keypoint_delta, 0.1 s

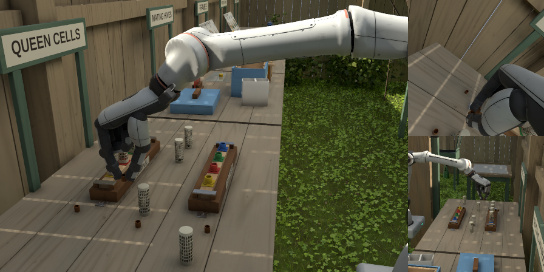R -173 365 745, -6 100 1, -98 -6 20, 0, tips 21 51 176, 23 79 178, 9 64 89, -14 60 79, -31 59 72. Camera 471, 0 36 93, 100 0 0

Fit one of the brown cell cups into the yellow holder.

R553497520505499499505500499t501510497i502491497m500499500r500500499l501499501
